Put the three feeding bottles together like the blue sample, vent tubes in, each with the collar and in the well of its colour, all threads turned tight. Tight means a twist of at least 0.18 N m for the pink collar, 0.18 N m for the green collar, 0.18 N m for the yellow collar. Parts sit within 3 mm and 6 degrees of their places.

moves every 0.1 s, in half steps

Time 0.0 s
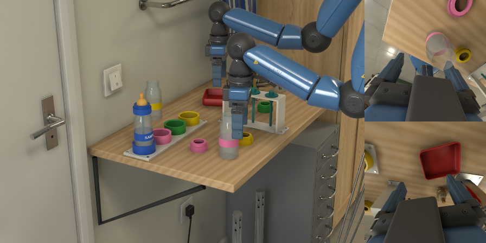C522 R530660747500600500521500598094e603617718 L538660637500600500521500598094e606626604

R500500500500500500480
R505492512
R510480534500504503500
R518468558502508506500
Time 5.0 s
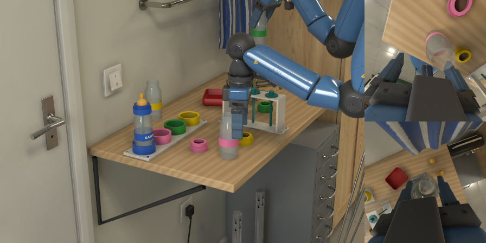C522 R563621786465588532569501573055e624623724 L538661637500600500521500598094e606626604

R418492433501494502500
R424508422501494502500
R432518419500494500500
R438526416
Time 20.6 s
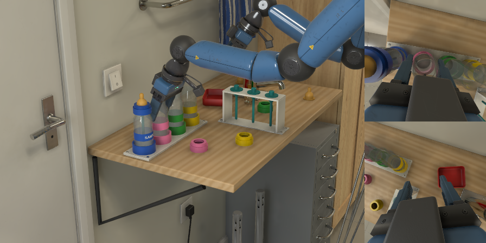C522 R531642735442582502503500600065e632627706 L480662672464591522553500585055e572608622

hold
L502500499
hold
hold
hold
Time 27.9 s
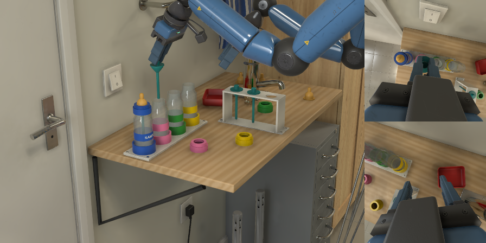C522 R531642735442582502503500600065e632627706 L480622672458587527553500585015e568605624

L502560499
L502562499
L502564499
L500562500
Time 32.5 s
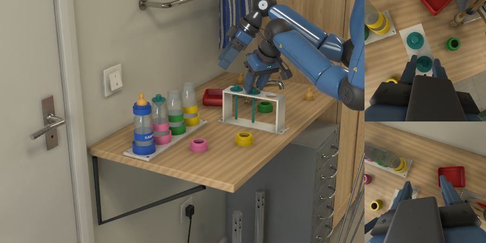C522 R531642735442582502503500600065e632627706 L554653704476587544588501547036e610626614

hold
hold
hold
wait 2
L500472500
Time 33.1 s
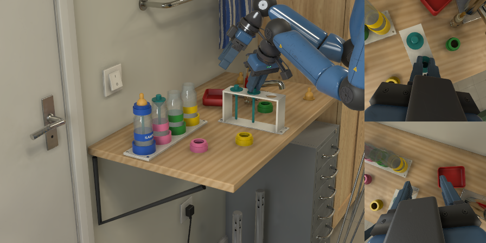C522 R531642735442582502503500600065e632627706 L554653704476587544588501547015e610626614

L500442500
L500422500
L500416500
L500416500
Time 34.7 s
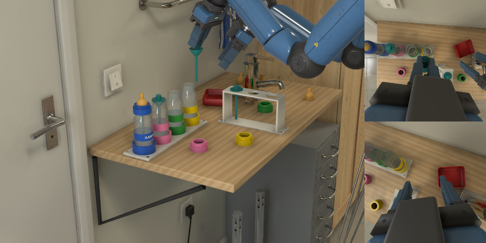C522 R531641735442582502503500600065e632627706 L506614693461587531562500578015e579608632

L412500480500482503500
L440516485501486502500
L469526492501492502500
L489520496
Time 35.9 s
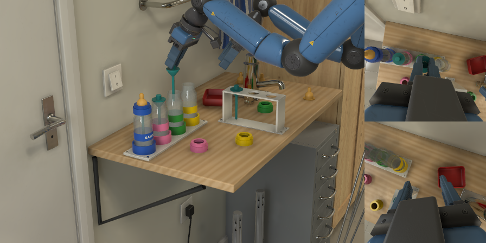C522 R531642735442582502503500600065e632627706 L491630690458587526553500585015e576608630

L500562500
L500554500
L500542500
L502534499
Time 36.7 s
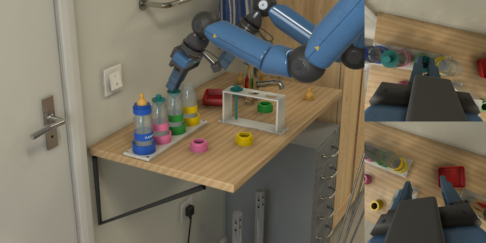C522 R531641735442582502503500600065e632627706 L491646690458587526553500585018e579611628

hold
hold
hold
hold
R512498480500500497473 L502482499500500503500
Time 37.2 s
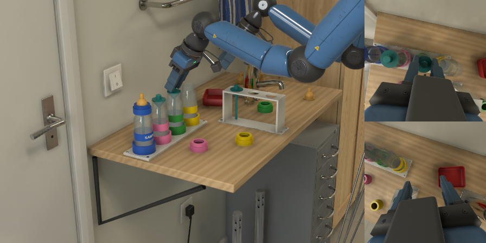C522 R531642735442582502503500600065e632627706 L491646690458587526553500585029e579611628

R525500461500500494500 L505470493501500504500
R536500444500500494500 L518476472504500505500
R544500431499502493500 L533488446506500508500
R546498427499500493500 L548496426507500512500
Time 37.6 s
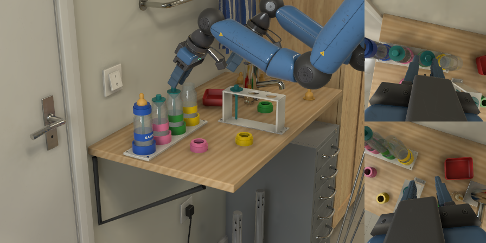C522 R538642723446584502504500600038e639628703 L495641684454584529553500585029e584616623

R543498430499500493500 L554498415509500514500
R533500443 L556498411510500515500
R522502461499500496500 L554498412510500518500
R510502481 L554498415511500519500
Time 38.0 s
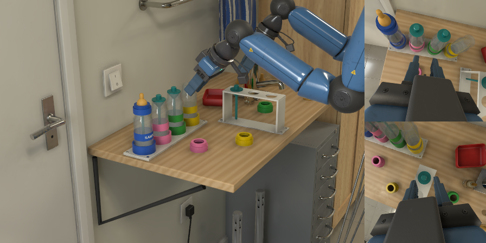C522 R546642711450586503504499600038e646628701 L507641664445576535553500585029e604626607

L551498418512500521500
L543498430511500517500
L533498446507500512500
L518500472504500507500
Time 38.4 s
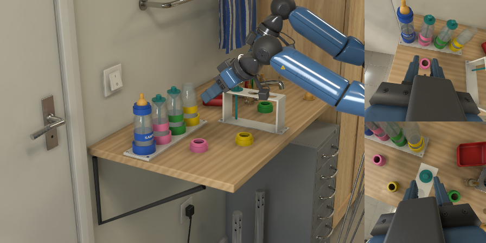C522 R546642710450587502504500600038e646628701 L517640649436565540553500585029e624628595

L505502491
hold
hold
hold
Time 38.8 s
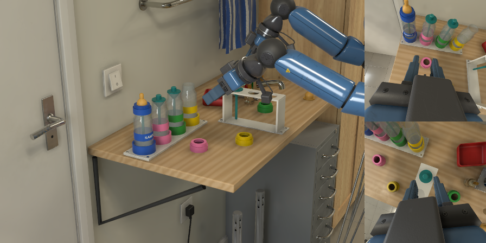C522 R546642710450587502504500600038e646628701 L517640648435564541553500585029e626628595

hold
hold
R502498499
hold
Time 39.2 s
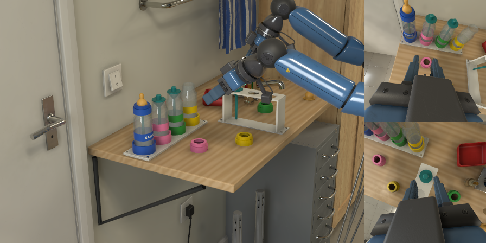C522 R546642710450587502504500600038e646628701 L518640648435564541553500585029e626628595

hold
R490518501
R480536501
R477538501
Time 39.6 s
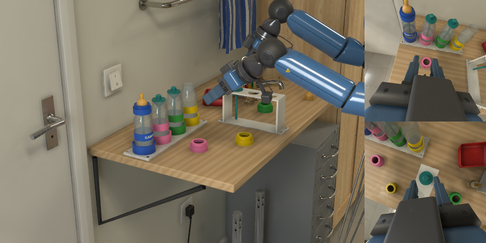C522 R544646710450587502504500600038e645628701 L517640648435564541553500585029e626628595

R480532501
R484526500
R489520499500500500475
R494512500
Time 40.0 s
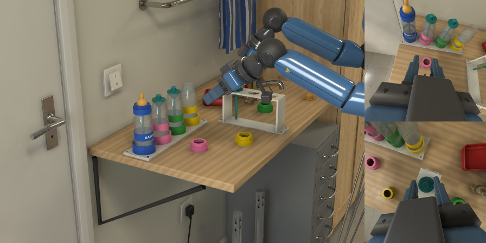C522 R540652710450587502504500600038e644628702 L517640648435564541553500585029e626628595

R497504500
hold
R500500500
hold
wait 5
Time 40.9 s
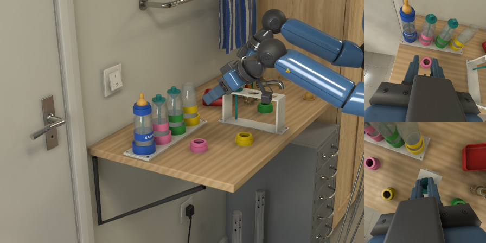C522 R540652710450587502504500600015e644628702 L517640648435564541553500585029e626628595

R501474502
R500444503
R498422501
R499414498
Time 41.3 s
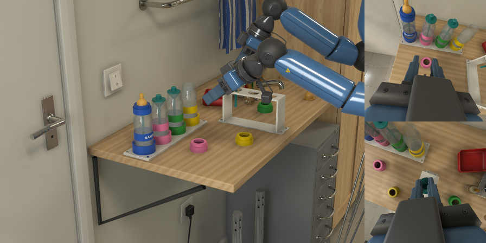C522 R540639710450587502504500600015e640628702 L517640648435564541553500585029e626628595

R499416498
R497424500
R489444499
R473460496
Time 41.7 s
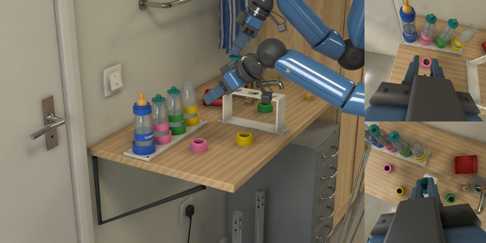C522 R538625710450587502504500600015e629627703 L517640648435564541553500585029e626628595

R445466494
R417466491
R402470489
R396474488
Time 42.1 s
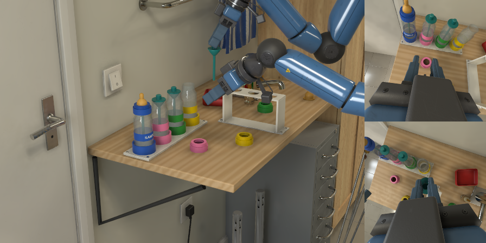C522 R519618708451587502504500600015e610621704 L517640648435564540553500585029e626628595

R402480489
R413486490
R440500493
R466514497
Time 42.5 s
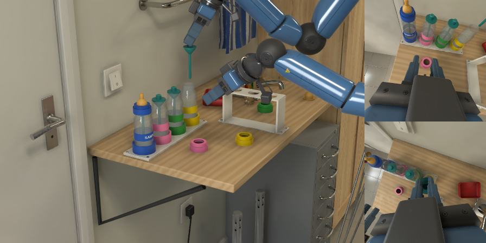C522 R503617706451587502504500600015e596614703 L517640648435564541553500585029e626628595

R486512499
L501498502
hold
hold
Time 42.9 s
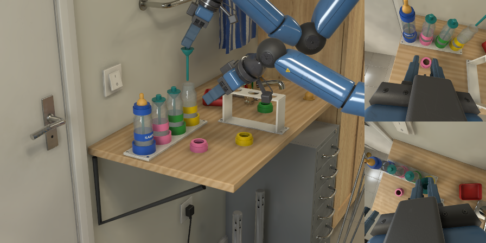C522 R502618706450587502504500600015e595614703 L518640648435564541553500585029e625628595

R503526500
R503550500
R501560502500498500500
R500564500
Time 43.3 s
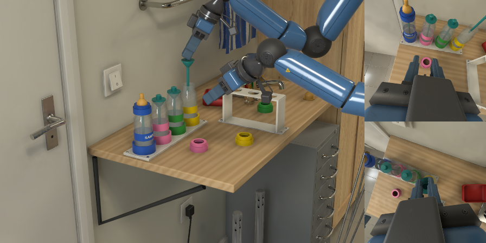C522 R502629706450587502503500600015e600616703 L517640648435564541553500585029e625628595

R500566500
R502564499
R502554499
R500540500
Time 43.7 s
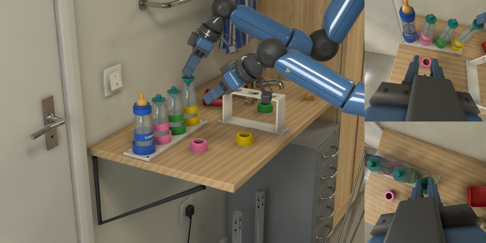C522 R502642706450587502503500600015e605619703 L517640648435564541553500585029e625628595

R500528500
R503522500500500500514
R502512499
R500504500
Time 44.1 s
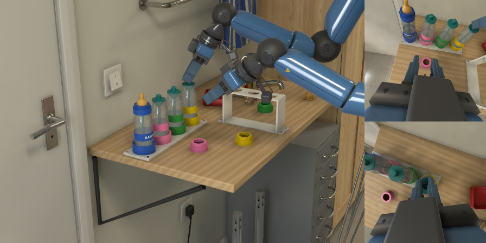C522 R502646706450587502503500600015e607620703 L517640648435564541553500585029e625628595

hold
hold
hold
hold
hold
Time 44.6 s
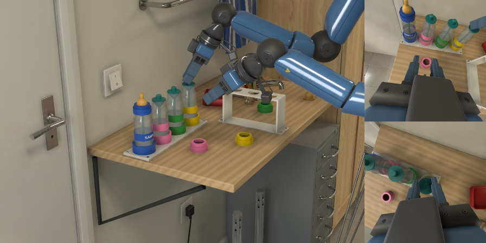C522 R502646706450587502503500600029e607620703 L517640648435564541553500585029e625628595

R503482500500502500500
R507468502500506500500
R524476513500516500500
R547492528499526498517
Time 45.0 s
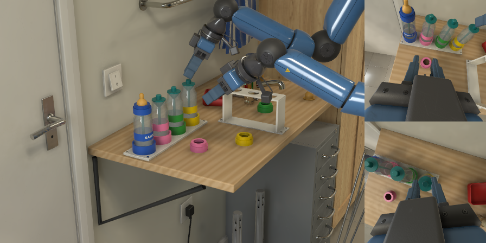C522 R504641707450587505509500600029e608620703 L517640648435564541553500585029e625628595

R570504540500532497500
R587510547500536497500
R595514551499538498500
R596516552500540497500
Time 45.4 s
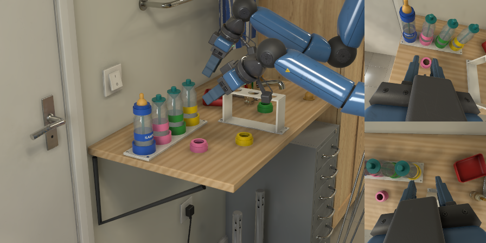C522 R522643717454587517535500594046e621625703 L517640648435564541553500585029e625628595

R595518551499540496500
R595518551497540497500
R595518551497542497500
R595518551499546496500
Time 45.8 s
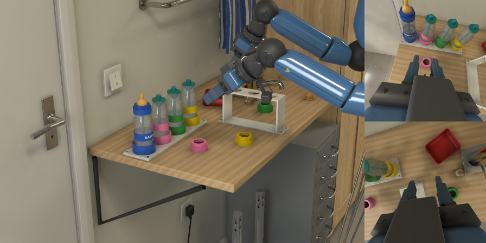C522 R543647729463589528562501578046e637628703 L517640648435564541553500585029e625628595

R596518550499552496500
R596516550497556497500
R599514550497564497500
R601514549495572497500
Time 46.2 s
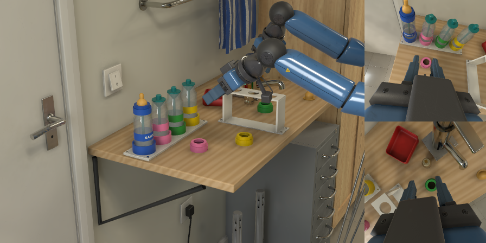C522 R565651740480590538589501545046e649628701 L518640648435564541553500585029e625628595

R600516547495578497500
R600518547495584497500
R598520545494584500500
R597524544494582500500
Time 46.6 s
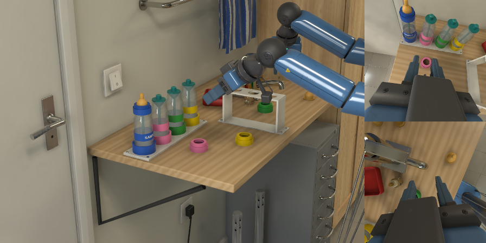C522 R587655750505592538599501485046e653628698 L517640648435564541553500585029e625628595

R593534542494580500500
R583542540496576501500
R561546529497562503500
R537542519498544501500
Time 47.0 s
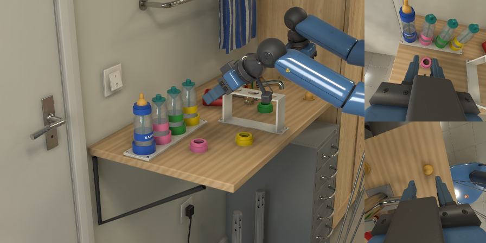C522 R605663758522594526576500435046e653628695 L518640648435564541553500585029e625628595

R516526507500524500500
R504508502500508500500
hold
hold
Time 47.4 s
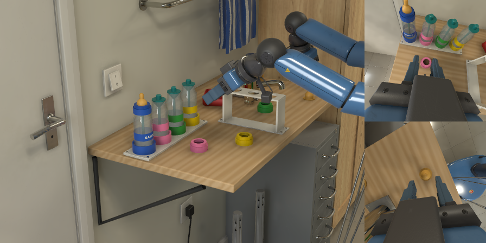C522 R607667759525594523568500427046e653628695 L517640648435564541553500585029e625628595

R506522508
R513544513
R516550513
R513546510
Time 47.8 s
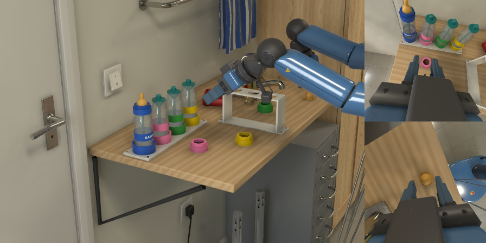C522 R609674761525594523568500427046e653627694 L517640648435564541553500585029e625628595

R509536508
R508524506500500500482
R504514505
hold
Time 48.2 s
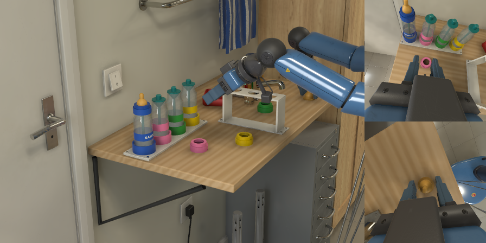C522 R611680762525594523568500427046e653627693 L517640648435564541553500585029e625628595

hold
hold
hold
hold
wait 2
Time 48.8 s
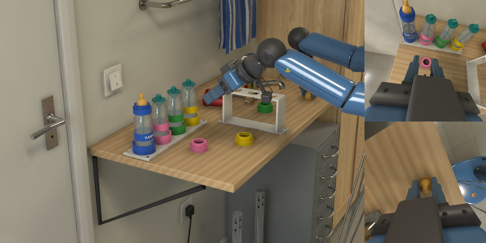C522 R611680763525594523568500427029e653627693 L517640648435564541553500585029e625628595

R499476498500498500500
R493452495500494500500
R477442482500480500500
R457442468500466500500
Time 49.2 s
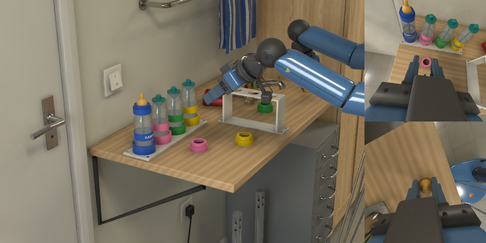C522 R609672761523594525573500432029e654627693 L517640648435564541553500585029e625628595

R439448455500452500500
R427456447500444500500
R420466442498442501500
R416472440498444501500
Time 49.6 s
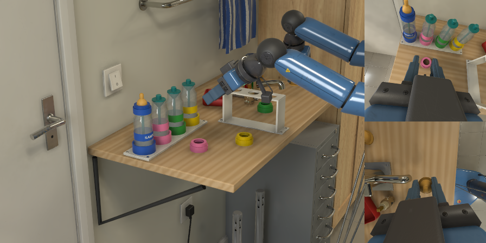C522 R593662750511594532594500466029e656627696 L517640648435564541553500585029e625628595

R413474440498448501500
R411474441498450501500
R410476442500454500500
R410478442501458502500
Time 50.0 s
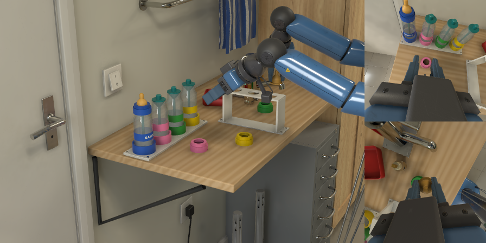C522 R574656737499594535600500503029e648628701 L518640648435564540553500585029e625628595

R410478442500460503500
R411478441498462501500
R411476441498464501500
R411476444498466501500
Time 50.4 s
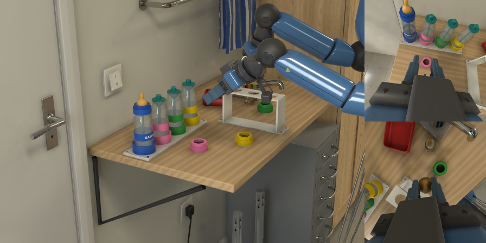C522 R554651724488594533595501532029e635628702 L517640648435564540553500585029e625628595

R411476444498470501500
R413476443500472500500
R413476443501472502500
R413476443500472503500
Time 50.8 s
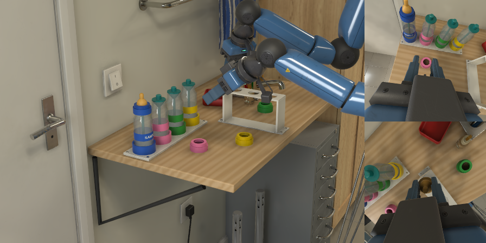C522 R535646711481594530585501552029e619624699 L517640648435564540553500585029e625628595

R414476441498474501500
R416476440500476500500
R416476440500476500500
R416476440500476500500
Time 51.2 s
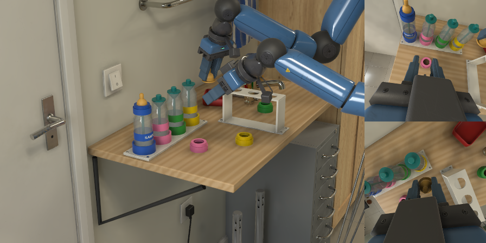C522 R516641698476594525574501568029e602617695 L517640648435564540553500585029e625628595

R416476440500476500500
R416478440500476500500
R416482440500476500500
R417484439500476500500
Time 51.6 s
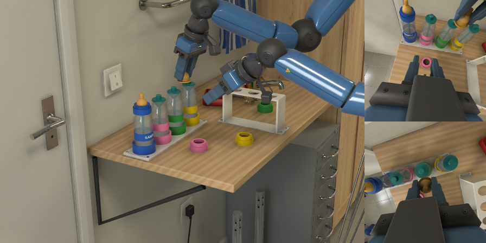C522 R497636684472594521560500580029e587606689 L517640648435564540553500585029e625628595

R421492441497474500500
R428502448497474500500
R449514464500480500500
R472522479500486500500
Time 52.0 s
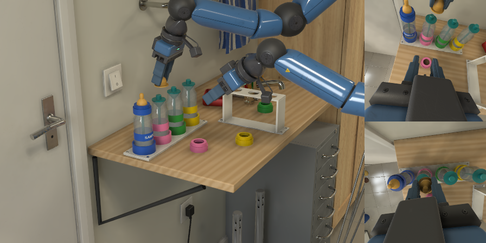C522 R481636673470594516545499589029e576594684 L517640648435564541553500585029e625628595

R491516492498492501500
R499504498
hold
hold
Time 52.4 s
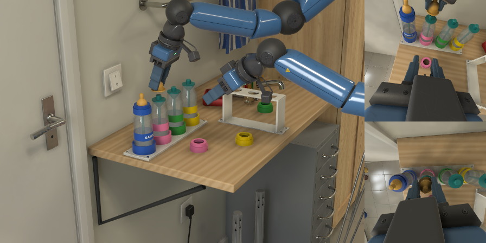C522 R480639672469594514542500591029e575593684 L517640648435564541553500585029e625628595

R498516501
R498530501
R501532502
R501524502500500500513
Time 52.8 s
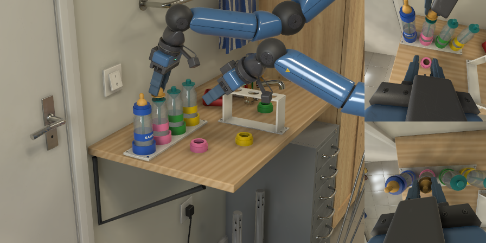C522 R480644672469594514542500591029e576594684 L517640648435564541553500585029e625628595

R501512502
R500502500
hold
hold
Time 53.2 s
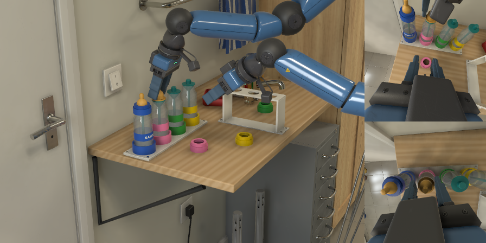C522 R480645672469594514542500591042e576594684 L517640648435564541553500585029e625628595

hold
hold
hold
R500474500
R501450502
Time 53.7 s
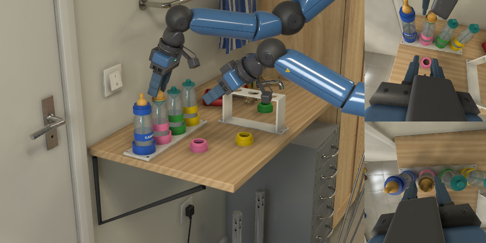C522 R480642672469594514542500591042e575594684 L517640648435564541553500585029e625628595

R508438509500502500500
R518440521500504500504
R533452543500506500500
R548468564502508499500
